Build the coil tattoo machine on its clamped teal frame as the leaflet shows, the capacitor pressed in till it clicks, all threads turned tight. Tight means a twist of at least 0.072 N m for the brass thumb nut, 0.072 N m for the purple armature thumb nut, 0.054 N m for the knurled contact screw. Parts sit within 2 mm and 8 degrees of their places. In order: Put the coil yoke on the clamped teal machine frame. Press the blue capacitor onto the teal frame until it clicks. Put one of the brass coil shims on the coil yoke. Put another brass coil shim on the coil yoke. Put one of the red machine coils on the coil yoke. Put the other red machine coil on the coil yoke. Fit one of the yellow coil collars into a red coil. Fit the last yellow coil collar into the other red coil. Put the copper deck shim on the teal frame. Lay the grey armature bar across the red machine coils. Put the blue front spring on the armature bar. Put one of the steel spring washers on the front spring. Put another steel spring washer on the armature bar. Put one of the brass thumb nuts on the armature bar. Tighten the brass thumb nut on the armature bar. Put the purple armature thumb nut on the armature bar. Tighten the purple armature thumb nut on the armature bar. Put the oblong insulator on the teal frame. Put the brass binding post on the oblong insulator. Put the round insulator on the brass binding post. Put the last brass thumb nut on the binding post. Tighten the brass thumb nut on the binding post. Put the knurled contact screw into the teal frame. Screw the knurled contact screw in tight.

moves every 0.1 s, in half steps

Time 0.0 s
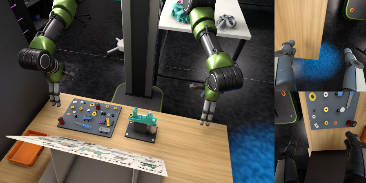C545 R416644393500600500480500402126t500425646i512574647m488574647e429557456 L570643371500600500520500598126t500575645i512426647m488426647e557559435

R500498504 L500498504
hold
L502500504497498499500
L503506507494496500500
L506514510489494500500
L511520515487492499500
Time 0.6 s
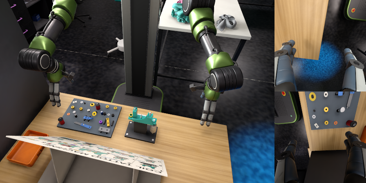C545 R416644393500600500480500402126t500425646i512574647m488574647e429557456 L570645371500600497518502598126t500575645i512426647m488426647e558561437

L514522518482490499500
L516524524478488498500
L517524530473486498500
L518520538471484497500
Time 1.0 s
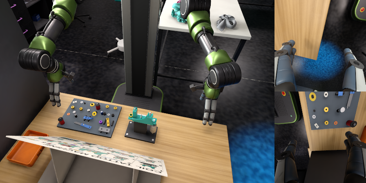C545 R416644393500600500480500402126t500425646i512574647m488574647e429557456 L573648373501599488513512598126t500575645i512426647m488426647e558569448

L518514544468482496500
L517506551466480497500
L516496558464480498500
L514484566464478498500
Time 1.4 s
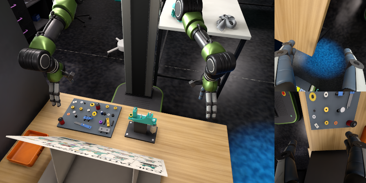C545 R416644393500600500480500402126t500425646i512574647m488574647e429557456 L576651381506595468501532595126t500575645i512426647m488426647e556578467

L511472569464478498500
L510460572465478499500
L507452573467480499500
L504444572470480500500
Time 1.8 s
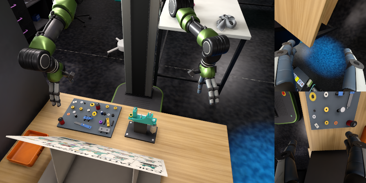C545 R416644393500600500480500402126t500425646i512574647m488574647e429557456 L578645392512586451490551586126t500575645i512426647m488426647e553584489

L503440568471482499500
L500438563474484500500
L500442556476486499500
L499446548478488500500
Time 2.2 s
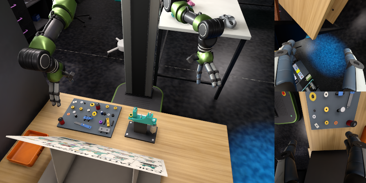C545 R416644393500600500480500402126t500425646i512574647m488574647e429557455 L579636402517578440483562577126t500575645i512426647m488426647e548584506

L499456539483490501500
L499466529488494498500
R501498502 L499478518493496499500
L499488509
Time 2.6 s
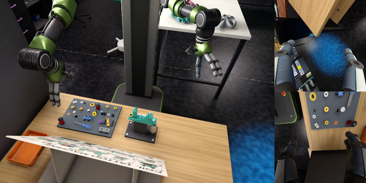C545 R416644393500600500480500402126t500425646i512574647m488574647e429557455 L578629408520573434479569570126t500575645i512426647m488426647e545583515

hold
hold
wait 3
L500498504
hold
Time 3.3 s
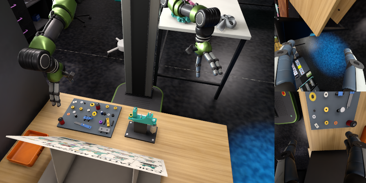C545 R416644393500600500480500402126t500425646i512574647m488574647e429557455 L578628408521572434479570569126t500575645i512426647m488426647e545583516

hold
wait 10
Rt500506500i500494500m500494500
Rt500512500i500488500m500488500
Ri500489500m500489500
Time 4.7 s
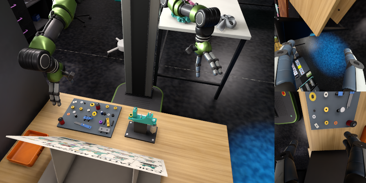C545 R416644393500600500480500402125t500428646i512570647m488570647e429557455 L578628408521572434479569569126t500575645i512426647m488426647e545583516

Rt500511499i500490499m500490499
Rt500511500i500489500m500489500
Rt500511500i500489500m500489500
Rt500512500i500488500m500488500
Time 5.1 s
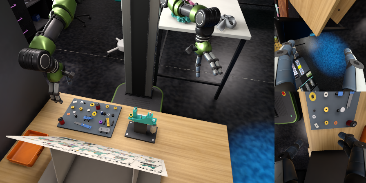C545 R416644393500600500480500402096t500443646i512556647m488556647e429557455 L578628408521572434479569569126t500575645i512426647m488426647e545583516

Rt500511498i500489498m500489498
Rt500511494i500489494m500489494
Rt500512488i500488488m500488488
Rt500513486i500487486m500487486
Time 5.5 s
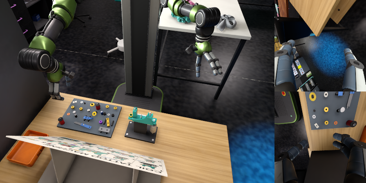C545 R416644393500600500480500402063t500459640i512539641m488539641e429557455 L578628408521572434479569569126t500575645i512426647m488426647e545583516

Rt500512489i500489489m500489489
Rt500511494i500490494m500490494
Rt500510498i500491498m500491498
Rt500506500i500495500m500495500
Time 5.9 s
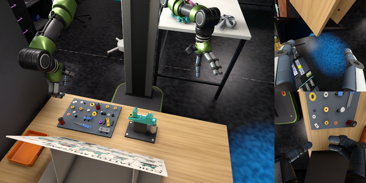C545 R416644393500600500480500402036t500473630i512526630m488526630e429557455 L578628408521572434479569569126t500575645i512426647m488426647e545583516

Rt500505500i500495500m500495500
Rt500503498i500498499m500498499
Rt500501500i500499500m500499500
Ri500499500m500499500
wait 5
R500498504
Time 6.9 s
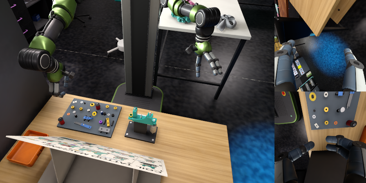C545 R416644393500600500480500402027t500477630i512521630m488521630e429557455 L578628408521572434479569569126t500575645i512426647m488426647e545583516

B501500500
hold
hold
hold
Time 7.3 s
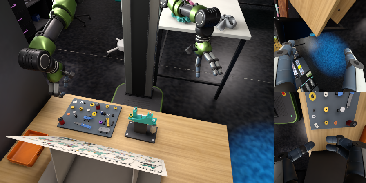C545 R416644393500600500480500402027t500477630i512521630m488521630e429557455 L578628408521572434479569569126t500575645i512426647m488426647e545583515

L502498504
hold
hold
hold
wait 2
